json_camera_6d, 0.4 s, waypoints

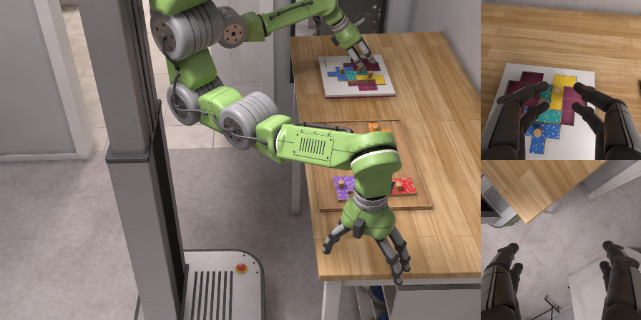R 242 188 1109, 8 77 63, 82 31 -48, 126, tips 18 -74 147, 18 74 147, -18 74 147, -18 -74 147. L 401 -325 1846, 61 58 54, 8 63 -77, 37, tips 18 27 146, 18 -27 147, -18 -27 147, -18 27 146. Base. Camera 1923, -4 -78 -63
{"right": {"position": [0.242, 0.188, 1.109], "rotation": [0.565, -0.558, 0.607, 0.821, 0.307, -0.482], "gripper": 0.126, "thumb": [0.018, -0.074, 0.147], "index": [0.018, 0.074, 0.147], "middle": [-0.018, 0.074, 0.147], "ring": [-0.018, -0.074, 0.147]}, "left": {"position": [0.401, -0.325, 1.846], "rotation": [0.786, -0.515, -0.342, 0.079, 0.633, -0.770], "gripper": 0.037, "thumb": [0.018, 0.027, 0.146], "index": [0.018, -0.027, 0.147], "middle": [-0.018, -0.027, 0.147], "ring": [-0.018, 0.027, 0.146]}, "base": [0.000, 0.000, 0.000]}

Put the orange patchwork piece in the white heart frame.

{"right": {"position": [0.242, 0.188, 1.109], "rotation": [0.565, -0.559, 0.607, 0.821, 0.307, -0.482], "gripper": 0.126, "thumb": [0.018, -0.074, 0.147], "index": [0.018, 0.074, 0.147], "middle": [-0.018, 0.074, 0.147], "ring": [-0.018, -0.074, 0.147]}, "left": {"position": [0.397, -0.290, 1.799], "rotation": [0.736, -0.284, -0.614, -0.364, 0.599, -0.713], "gripper": 0.037, "thumb": [0.018, 0.027, 0.146], "index": [0.018, -0.026, 0.147], "middle": [-0.018, -0.027, 0.147], "ring": [-0.018, 0.026, 0.147]}, "base": [0.000, 0.000, 0.000]}
